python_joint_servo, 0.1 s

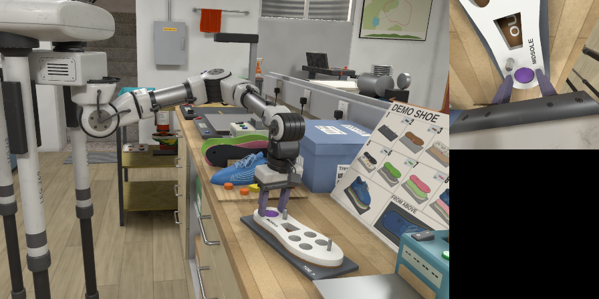R joints -26 105 99 94 -105 -90 -4, 729 -155 47, -8 15 -99, -88 -48 0, 48. Torso joints 685. Base. Camera 626 -1043 445, -2 96 -27, 100 4 4
arm.servo_j([-0.455, 1.832, 1.734, 1.644, -1.835, -1.564, -0.072])
arm.gripper.move(0.048)
torso.move(0.685)
base.move(0.000, 0.000, 0.000)

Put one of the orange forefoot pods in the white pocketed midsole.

arm.servo_j([-0.457, 1.859, 1.734, 1.645, -1.860, -1.563, -0.064])
arm.gripper.move(0.055)
torso.move(0.684)
